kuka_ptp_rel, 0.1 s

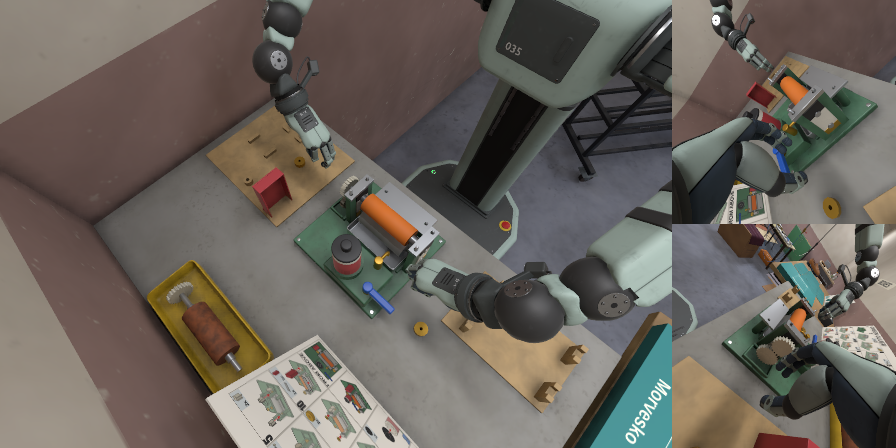R joints 132 29 12 90 -13 -45 -90, 520 -199 131, 1 0 -100, 8 100 0, 36, tips 12 15 105, 19 64 106, 5 63 105, -8 34 55. L joints 122 21 19 72 -17 -51 -79, 576 154 138, -1 -1 -100, -10 100 -1, 36, tips 12 -15 104, 20 -64 105, 6 -63 105, -8 -34 55. Torso joints 694. Base. Camera 779 166 715, -26 -34 -90, -72 69 -5

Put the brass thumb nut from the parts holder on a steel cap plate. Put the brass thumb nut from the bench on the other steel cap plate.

R: PTP_REL {A1 -1.73, A2 1.64, A3 -1.66, A4 -1.71, A5 -0.90, A6 -0.43, A7 -1.62}
R: GRIP(36.4)
L: PTP_REL {A1 -3.96, A2 0.20, A3 0.51, A4 -4.21, A5 -0.60, A6 -0.50, A7 -0.34}
L: GRIP(35.9)
